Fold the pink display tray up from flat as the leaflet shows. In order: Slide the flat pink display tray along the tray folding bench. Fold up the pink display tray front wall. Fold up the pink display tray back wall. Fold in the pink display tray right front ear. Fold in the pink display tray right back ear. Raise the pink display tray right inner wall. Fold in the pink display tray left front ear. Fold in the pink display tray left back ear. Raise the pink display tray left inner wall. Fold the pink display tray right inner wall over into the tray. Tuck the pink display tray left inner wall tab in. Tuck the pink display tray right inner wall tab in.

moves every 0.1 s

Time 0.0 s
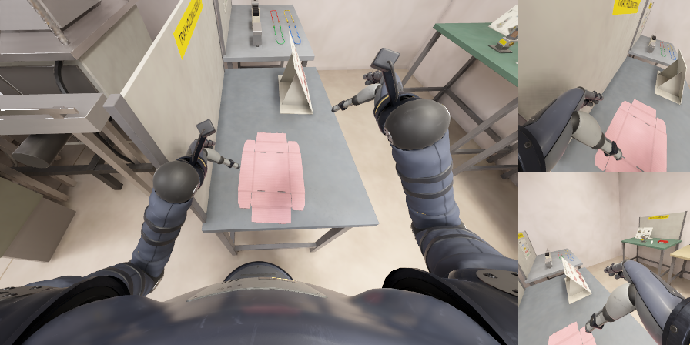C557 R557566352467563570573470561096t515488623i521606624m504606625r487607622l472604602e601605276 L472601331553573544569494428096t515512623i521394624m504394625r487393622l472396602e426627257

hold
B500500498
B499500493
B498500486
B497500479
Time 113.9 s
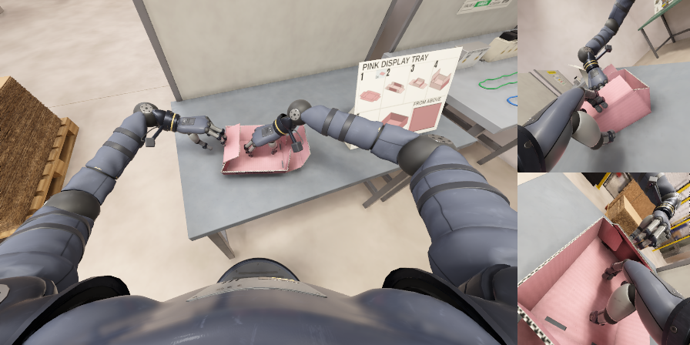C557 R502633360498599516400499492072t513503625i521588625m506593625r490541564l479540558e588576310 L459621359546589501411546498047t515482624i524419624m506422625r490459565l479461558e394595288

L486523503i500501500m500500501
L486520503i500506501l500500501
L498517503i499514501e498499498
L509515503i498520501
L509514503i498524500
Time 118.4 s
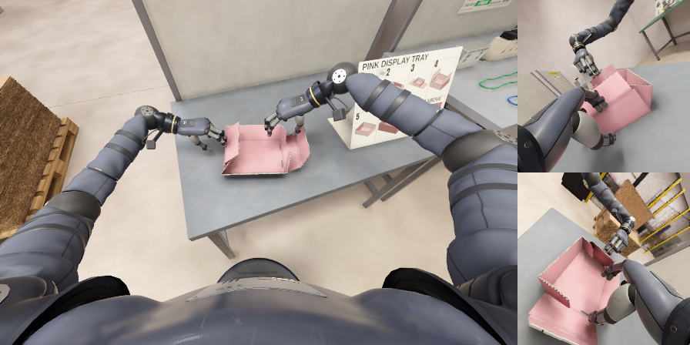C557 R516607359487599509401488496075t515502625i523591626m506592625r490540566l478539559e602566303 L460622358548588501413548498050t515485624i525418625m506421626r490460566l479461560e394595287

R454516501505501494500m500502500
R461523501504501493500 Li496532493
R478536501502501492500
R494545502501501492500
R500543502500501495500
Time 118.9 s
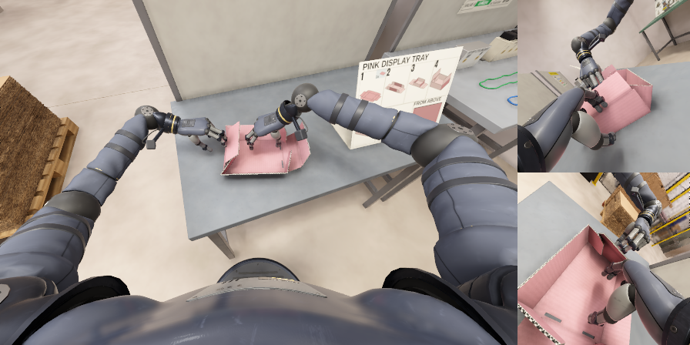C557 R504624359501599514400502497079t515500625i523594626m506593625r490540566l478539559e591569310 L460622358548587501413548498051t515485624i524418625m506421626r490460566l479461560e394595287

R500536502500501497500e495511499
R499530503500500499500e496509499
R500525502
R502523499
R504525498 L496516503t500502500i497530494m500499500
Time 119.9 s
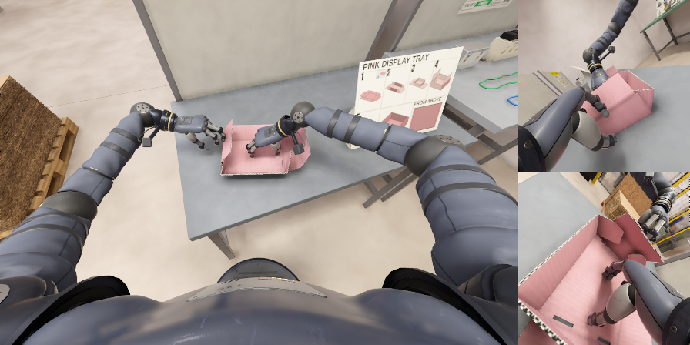C557 R504633358499599515400499498078t515498625i522593625m506590625r490540564l479539558e591575308 L458618358549587501413549498046t515489624i521439622m506417625r490460566l479461560e393594286

Rt500511501m500497500r500500497 L496490503500500497500i503474504
Rt500509501i502497501m500501500r500500497l501500498 L498490504500500497500t500503500i502480502m500494500
Rt500507500i502497501m500502500l500500498 L499492504500500497500m500495500
Rt500506500i502498501m500503500r500501497l500500498 Li500496500
Rt500505500r500501499l500501499
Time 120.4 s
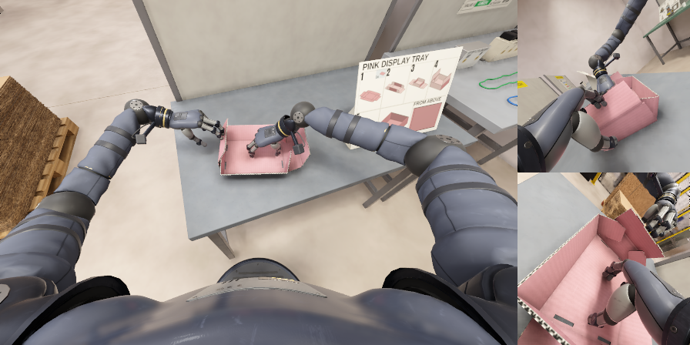C557 R504633358499599515400499498079t515498624i522594625m506591625r490541560l479539555e590575308 L458614358553585502415553498065t514492624i524414625m506410625r490460566l479461560e392594286

Rt500504501i502499501m500502500r500501500l500501500 Li500499500m500499501
Rr500500502l500500501 Lm500500501
Rt500504501r500500502l500500502 L500503503499500497500t501502500i500498500m500499501
Rm500501500r500500502 L501506504500500491500
Rt500503500r500500502l501500502 L502508505500501485500t500503500i500497500m500497500
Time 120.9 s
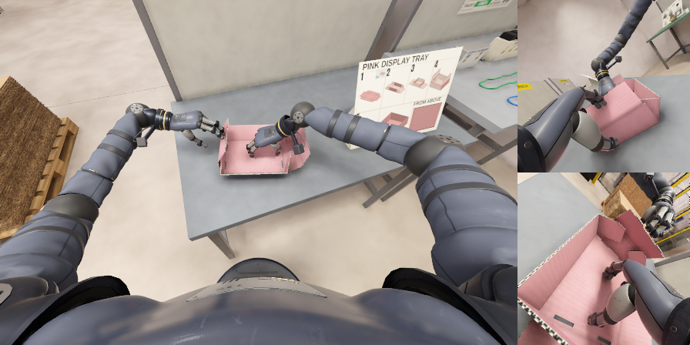C557 R504633358499599515400499498080t515498624i522593625m506593625r490541562l478540556e590575308 L458614358561579502421561498068t515494624i524412625m506410626r490460566l479461560e393596286

L504510504500501483500
L508510504500500483500t500503500i500497500m500496499
Rr500500501 L513510504500500483500
L515511504500500484500t500503500i500498500
L513513504500500489500
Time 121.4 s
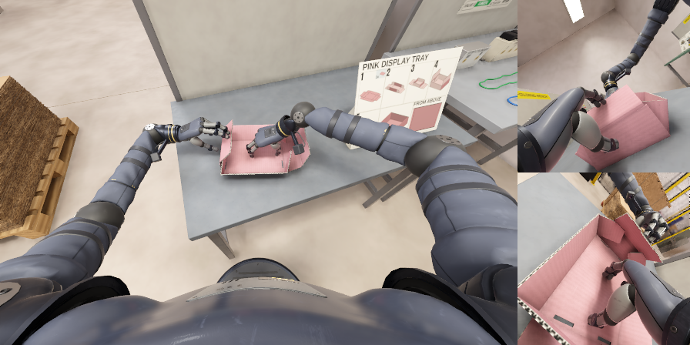C557 R504633358498599515400499498080t515498624i522593625m506593625r490541564l479540557e591575308 L465618359583556502444583499076t515498625i524409626m506406625r490460566l479461560e403605285

Rl500499501 L508513504i500499500
L500510503499500504500e496496501
L496508503499500509500
Lm501502501
L499504503499500502500
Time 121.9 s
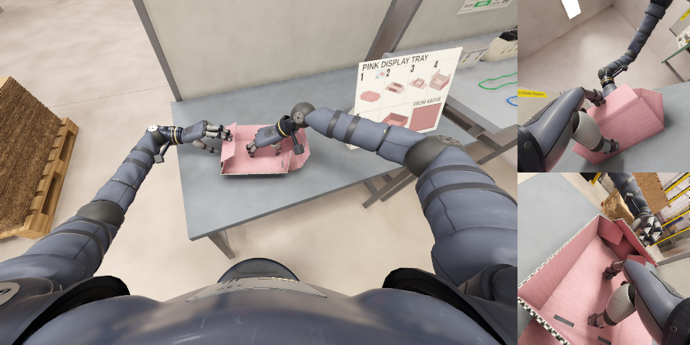C557 R504634359498599515400499498080t515498624i522593625m506593625r490541564l479539558e591575308 L465621359579561502439579499078t515499625i524407625m507404625r490460566l479461560e403604285

L499504503499500501500m500504501
Lm500504500
Lm500505500
L499503504499500502500t500497500i500503500m500505500
L495504504499500505500t500498500i500501500m500501500
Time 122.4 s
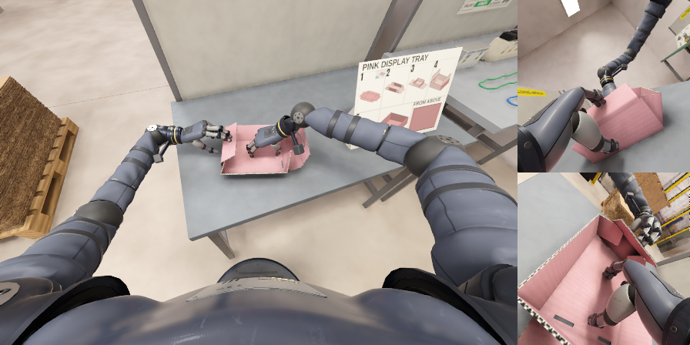C557 R504634358498599515400499498080t515498624i522593625m506593625r490541564l479539558e590575308 L465621359578563502437578499075t515498625i524409625m507406625r490460566l479461560e402604285

L492505503499500507500t501487501i500506501m499506500r500500498l500500498
L490504503499500508500t501472498i499513500m499514499r500500497
L489502503500500508500t501472497i499515500m499516499l501500497
L489502503500500507500t502467491i499520497m500521496r500500497
L491502504499500506500t499518501i501494500m500498501r500500502l500500502
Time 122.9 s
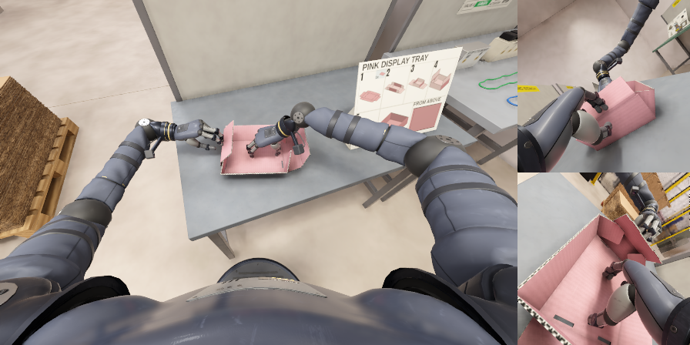C557 R504634358498599515400499498080t515498624i522593625m506593625r490541564l479539558e590575308 L459621358568573502427568499020t517462620i523428625m506426623r490460562l479461557e398601285

L495502504i501487500m501491502r500500502l500500502
Li501482500m500489502
Li501489499r500500502l500500501
hold
L501502504500500499500t500503500i500494500m500497500
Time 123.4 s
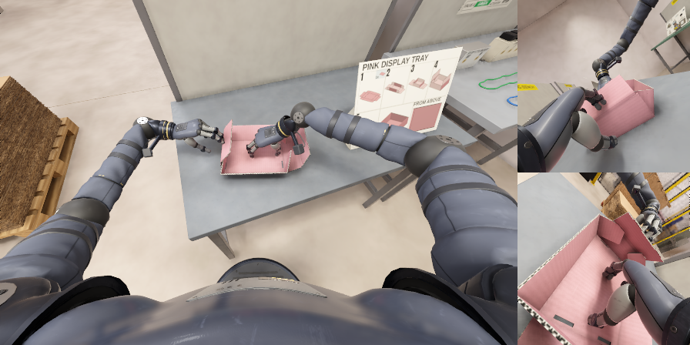C557 R504634358498599515400499498080t515498624i522593625m506593625r490541564l479539558e591575308 L458621358567574502426567499065t515492625i524410625m506414625r491460566l479461559e397600285

L503500504500500497500t500503500i500496500
L504498504500500494500t500505500i500495500m500495500
L505498504499500492500
L507499504499500491500t500505500i500495500m500495500
L511501504500500488500i500498500m500496500
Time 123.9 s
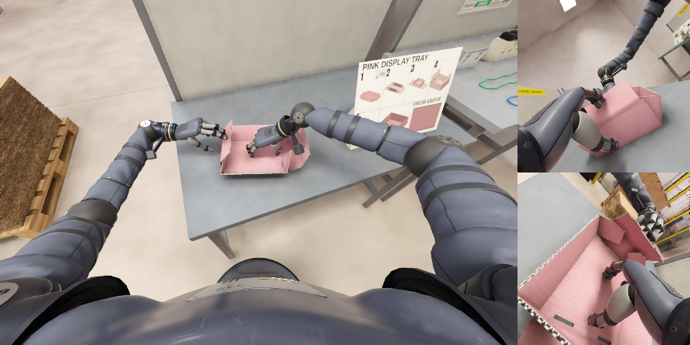C557 R504634358498599515400499498080t515498624i522593625m506593625r490541564l479539558e591575308 L461619359577564502436577499078t515498625i524402625m506409625r491460566l479461559e400602285

L513505504500500488500t500503500i499502501m500495500
L511509504500500491500m500496500
L506510503500500497500m500496500
L499509503499500505500i500501500
L493508503499500510500
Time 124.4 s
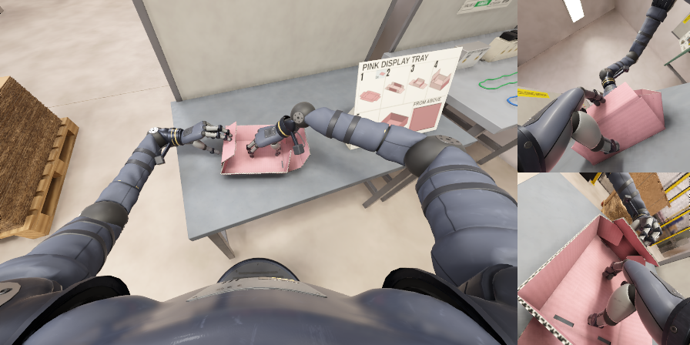C557 R504634358498599515400499498080t515498624i522593625m506593625r490541564l479539558e590575308 L465621359580560502440580499082t515500625i523405626m506402625r491460566l479461560e405605285

L489507503499500510500m500502500
L487506503499500509500i500501500e486491499
L486504503499500508500i500502500m500504501
L487503503499500506500i500501500
L492503504500500503500m500504500
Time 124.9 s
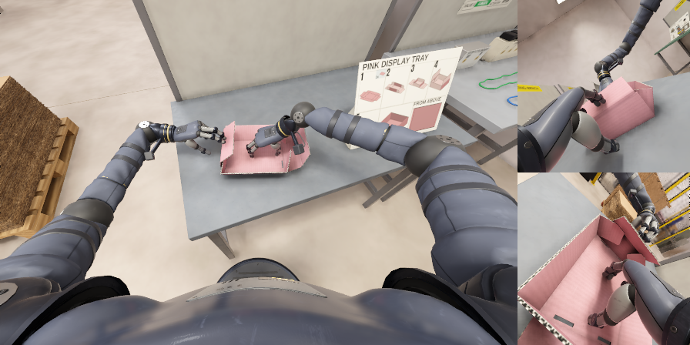C557 R504634358498599515400499498080t515498624i522593625m506593625r490541564l479539558e591575308 L458623359571570502430571498081t515500625i523406625m506404626r491460566l479461560e398601285

hold
Lm500504500
hold
L504501503
L513496503499500499500
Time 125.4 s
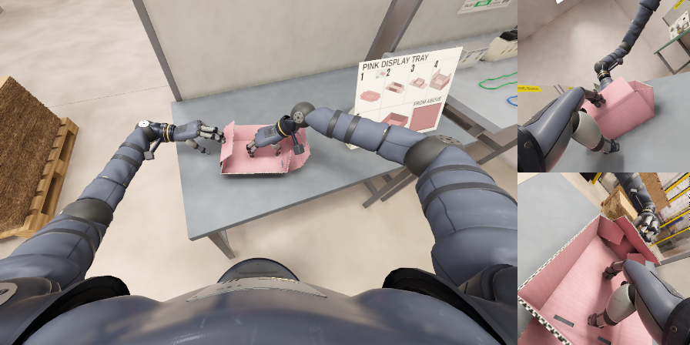C557 R504634358498599515400499498080t515498624i522593625m506593625r490541564l479539558e591575308 L459622359571570502430571499079t515500625i523406625m506408625r491460566l479461560e398601285

L519494503
L518499503499500502500m501499500
L513506503499500506500m501498500
L507511504500500510500
L503512504500500510500m500498500
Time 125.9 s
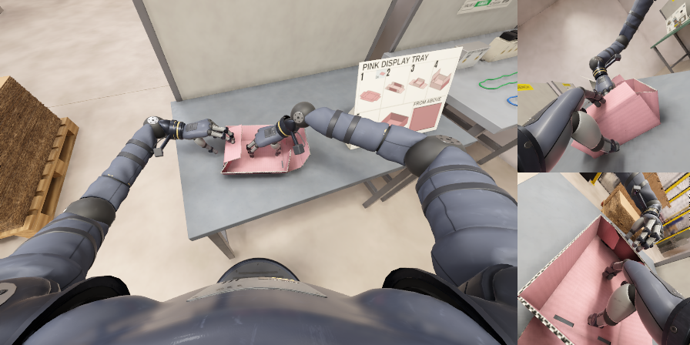C557 R504634358498599515400499498080t515498624i522593625m506593625r490541564l479539558e591575308 L466622359564577502423564499080t515500625i523406625m507405625r491460566l479461560e399601286

L501509503499500506500m500499500
hold
Lm499501501
Lm499502501
L498506503499500502500
L493508503499500504500
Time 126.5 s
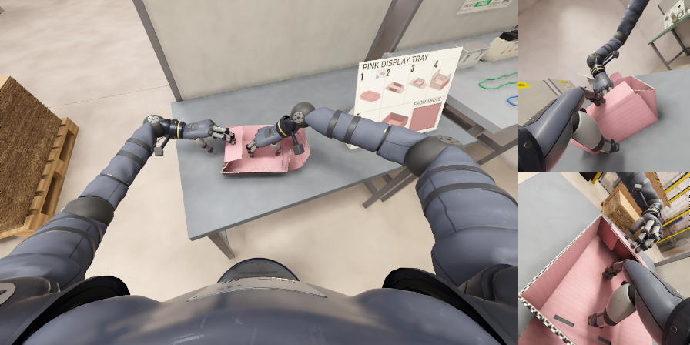C557 R504634359498599515400498498080t515498624i522593625m506593625r490541564l479539558e591575308 L465623359562579502421562498082t515500625i524405625m507403625r491460566l479461560e399600286

L488509502499500505500m499504501
L485509502499500505500i500503500m499507501
L485510503499500506500m500509501
L486510503499500506500i500504501m500510501
R503524500 L487511503499500506500i500504501m500512501
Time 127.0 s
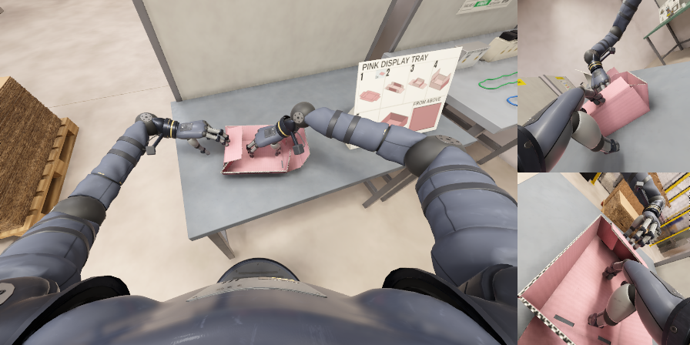C557 R504634359498599515400499498080t514498624i521594625m506593625r490541564l479539558e590575309 L458624359555583502417555499084t515500625i524403625m506399625r491460566l479461560e395598286

L487513503499500506500i500505501m500514500
L487513503498500506500m500515500e493494500
L492513503498500505500i500506501m500517500
L497511503i500501500m500517500
Li500498500m500519500
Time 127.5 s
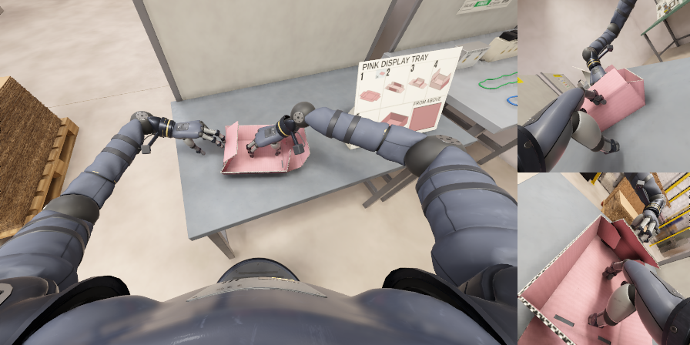C557 R504633359498599515400499498080t514498624i521594625m506593625r490541564l479539558e590575309 L455625359552585502415552499082t515500625i524408626m506400624r491460566l479461560e393596286

Lm500520500
Lm500520500
Lm500521501
Lm500521501
Lm500522500
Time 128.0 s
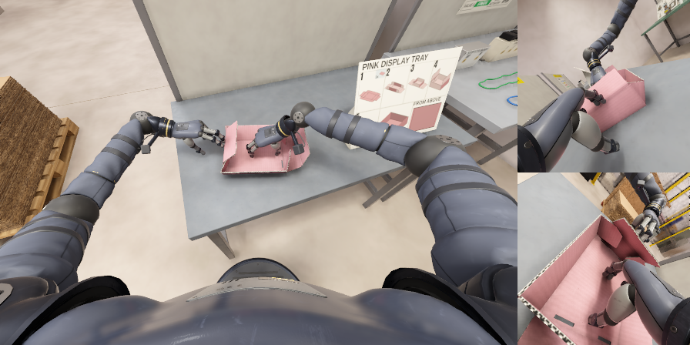C557 R504633359498599515400499498080t514498624i521594625m506593625r490541564l479539558e590575309 L455624359553585502415553499082t515500625i524406626m506402625r491460566l479461560e393596286

Lm500522500
Lm500523500
Li500499499m500523499
Li500498499m500524499
hold
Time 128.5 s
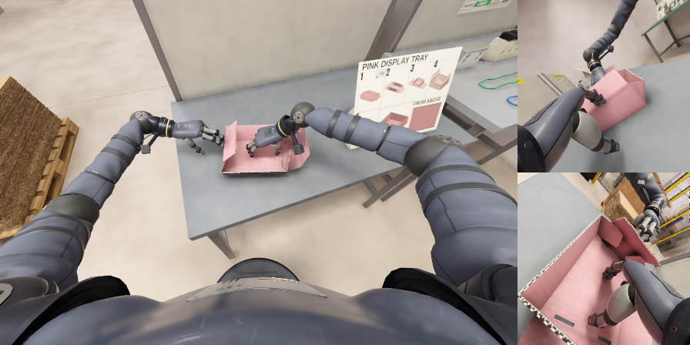C557 R504633359498599515400499498080t514498624i521594625m506593625r490541564l479539558e590575309 L455624359553585503415553499081t515500625i524407625m506403625r491460566l479461560e393596286

Lm500524499
L497510503i500497500m501525499
L496501503498500506500
L493491504498500507500
L490484503498500506500i500494499m500517499
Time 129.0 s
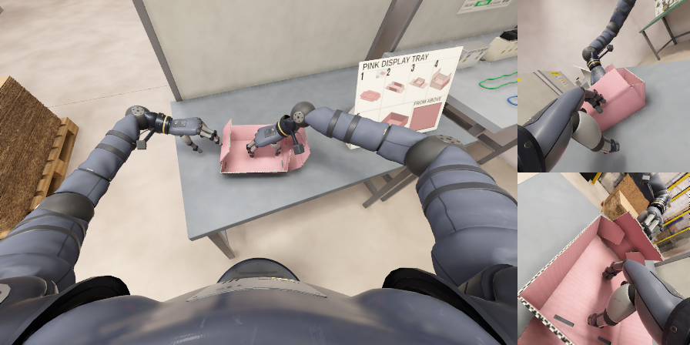C557 R504633358498599515400499498080t515498624i522593625m506593625r490541564l479539558e591575308 L453620358548588501412548498070t515500625i524405625m507426624r491460566l479461560e392594286

L490475503499500506500i500497499m499487501
L491470503500500508500m499481502
R502520500499500495500i502500501r500500501 L496470504499500508500i500501500m500483500
R501511501500500498500t500502501i502501501m500501500 L503475504499500506500
R500500503500500499500t500501500m500502500r500500501l500500501 L510482504499501505500
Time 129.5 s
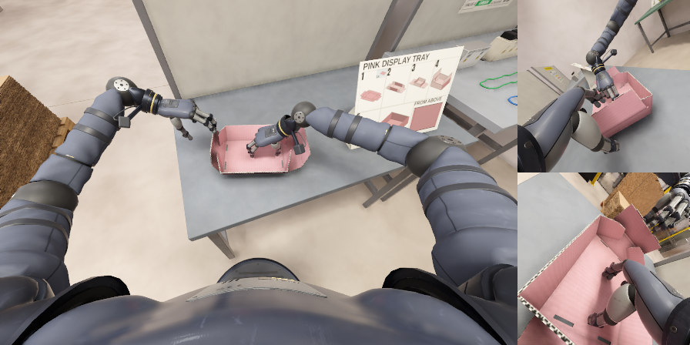C557 R504633358498599515400498498080t515498624i522593626m506593625r490541565l479539558e591575307 L451605358536593501407536498080t515500625i524405625m506406625r491460566l479461560e388586288

R498489504499500499500t500500501i502502500m500502500r500500501 L514486502499500505500e502489509
R496476504498500499500t500501500m500501500 L518487501501500506500e503489509
R497465502497499499500t500501500 L520490499502500507500e505491509
R501462501496499500500t500501500i500501500m500499500 L520494499503500507500
R508463502496499504500i500499500 L520498500503500507500
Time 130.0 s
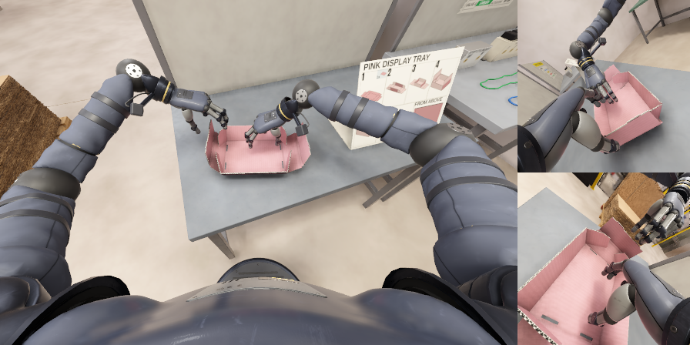C557 R504618359497599510400498497080t515500625i524596626m506594625r490541566l479539559e590569309 L461600358524597504403524499080t515500625i524405625m507406625r491460566l479461560e390581292

R517466502496500506500 L526501500503500507500i500501500
R525472501496500505500e518492492 L539505500504499508500
R530479501496500504500e519491491 L547512500505499509500
R533487502496500504500 L543525500505499510500
R535493502496499504500 L532536500505499511500
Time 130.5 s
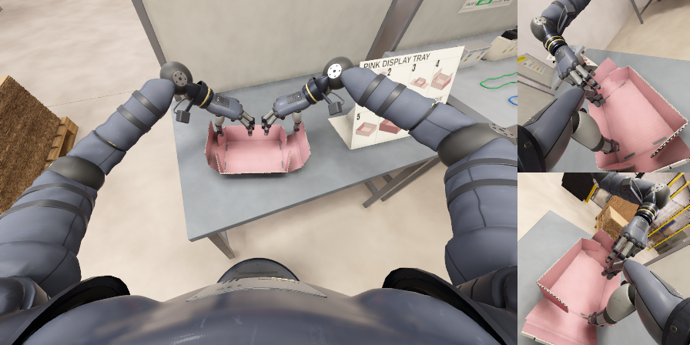C557 R516605359489599503401489498079t515499625i524594626m506594625r490541566l479539559e600564305 L479606358509599511400509499080t515501625i523406625m507406625r491460566l479461560e400581300

R535497502496499504500 L518545499503499509500
R536499502497500505500 L507548499502499507500
R536501501498500506500 L500545498501499505500
R537502501499500507500 L499537498
R537504501499500508500e516504483 L499531499500500501500
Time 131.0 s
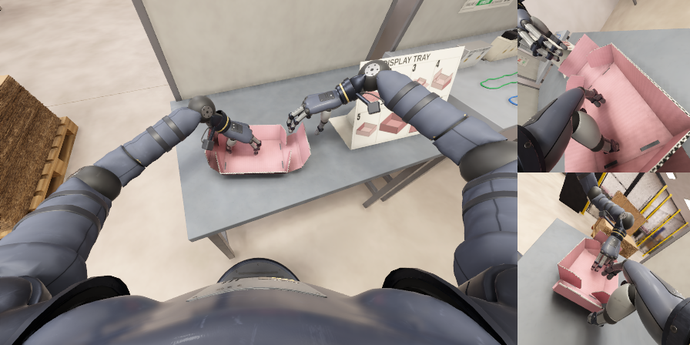C557 R539605360476597499403476498079t515499625i524594626m506594625r490541566l479539559e609568296 L483631358496599514400497497080t515501625i523406625m507406625r491460566l479461560e405589299

R537506501499500509500e514504484 L499526499
R537507501500500509500 L498523497
R531508502501500508500 L495527495i500499501
R516506503 L496527496e499504497
R504504504499500501500
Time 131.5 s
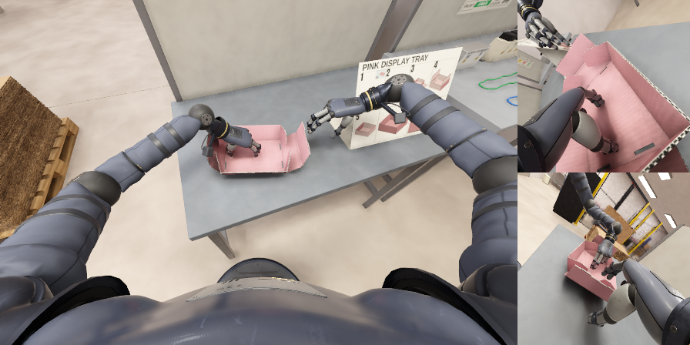C557 R552607360464593500407464497079t515499625i524594626m506594625r490541566l479539559e614571291 L484634358501599516400501497079t513501624i520407625m507406625r491460566l479461560e404591298

Lt503499500
hold
Li504499501
Lt504500500
R501502504 Li505499501
Lt504500500
Lt505500500i506499500
Li506499500
Lt505500501i507499500
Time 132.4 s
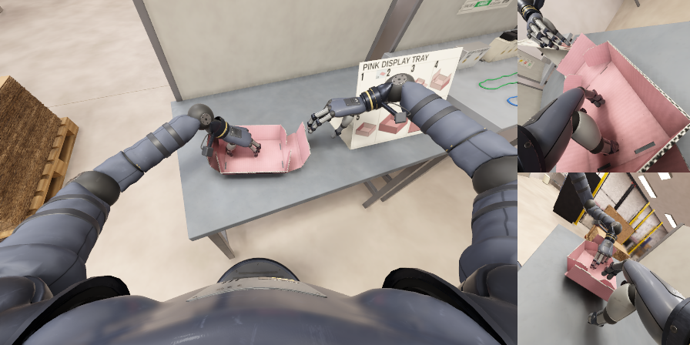C557 R553607360464593500407464497079t515499625i524594626m506594625r490541566l479539559e614571291 L484634358501599516400502497079t514500624i522406625m507406625r491460566l479461560e404591298

R501503504
R507508505
R513516505 Li507499501
R512521505
R506524504
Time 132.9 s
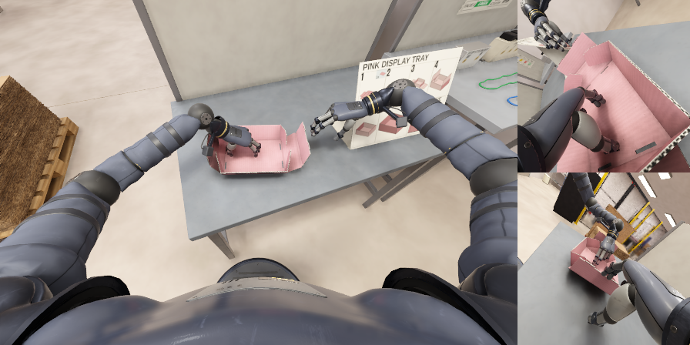C557 R557612361464593500407464498079t515499625i524594626m506594625r490541566l479539559e614572291 L484634359501599516400501496079t515500625i523406626m507406625r491460566l479461560e404591298

R497521503
R489515503499500502500
R477504502499499506500e495505502 Li506499499
R467495502500500511500
R463495502499500515500m500501500
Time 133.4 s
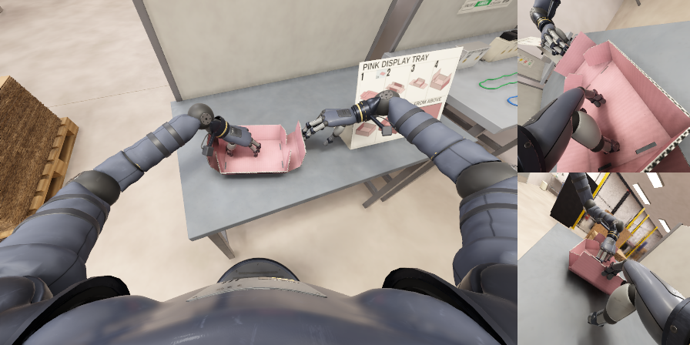C557 R547616361455589499411455497079t515499625i524594626m506594625r490541566l479539559e611577292 L484634359500599516400501496079t515501624i524406625m507406625r491460566l479461560e404591298

R465501502499500516500 Li507498500
R470506502499500516500 L497527496t503499500
R474510502499500516500
R479511502499500512500i500501499 Li506499501
R483511502499500506500e487516500
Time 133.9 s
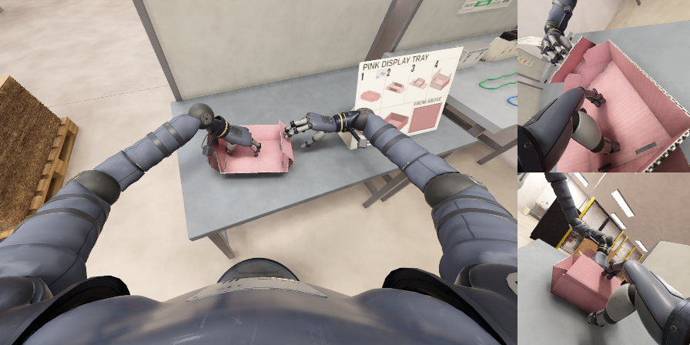C557 R531617360432573498427432498079t515499625i524594626m506594625r490541566l479539559e603588292 L484634359500599516400501496080t516501624i524406625m507406625r491460566l479461560e404591298

R490508503500500502500
R496505503
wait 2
R500503503
Lt502499501
R500504502
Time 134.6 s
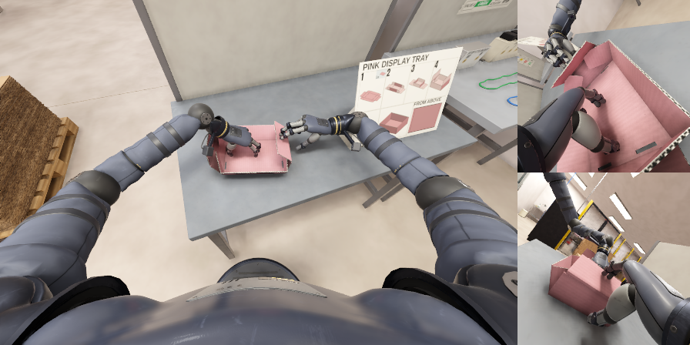C557 R528619360430572498428430497080t515499625i524594625m506595625r490541566l479539559e601591293 L484634359501599516400501496079t515500624i524406625m507406625r491460566l479461560e404591298

hold
hold
R499507503500500495500
R498511502500500490500m500498501
R502509502500500488500
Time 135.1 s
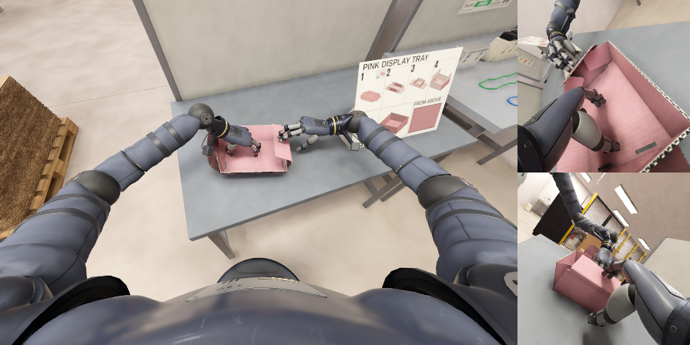C557 R528621360437578499422437497081t515499625i524594625m506597625r490541566l479539559e602590293 L484634359500599516400501496079t515500625i524406625m507406625r491460566l479461560e404591298

R506506503500500489500 Lt502499500i505498501
Ri500500501m500495500
R502506503499500497500m500492500
Rm500490500 Lt500498500i502501500m500502500r500500499
Ri500498500m500489500 Lt500493501i500504500m500505500r500500498l500500498
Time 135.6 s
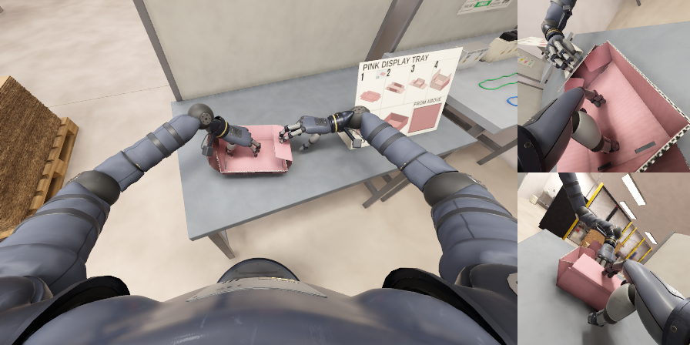C557 R530621360443582499418443497083t515499625i524596625m506600625r490541566l479539559e604587293 L484634359501599516400502496078t515500625i523406626m507406625r491460566l479461560e404591298

R501507503m500489500 Lt501486501i500507500m500507500r500500497l501500497
R503511503499500495500m501489500 Lt502488501m500504500r500500497
R506516503499500490500i500498500m501488500 Lt502491500i502505500m500500501r500500497l501499497
R510518503499500489500m501486501 Lt502494501i503504501m500497501r500500497
R512518503499500491500i499495501m500483501 Lt503495500i503503501m500497500r500500497l500500498
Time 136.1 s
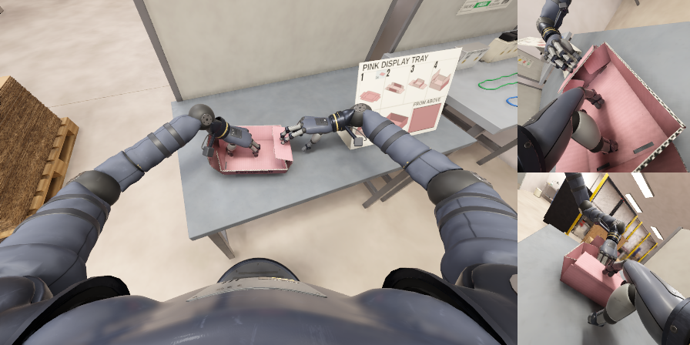C557 R532623361450587500413450497086t515499625i524599624m507602624r490541566l479539559e605585294 L484634359500599516400501497076t512499624i520405625m506411625r491460561l479460555e405591299

R509517503i499493501m500481501 Lt503497501m500497500r499499498l500499498
Ri499492502m500479501 Lt503498500m500497500l500499500
R502515503i500492502m500478501 Li503502501r499499501l500500501
Ri500493501m500479501 Lt503498501r500500502l500501502
Rm500481500 Lm500499500r500500502l500501502
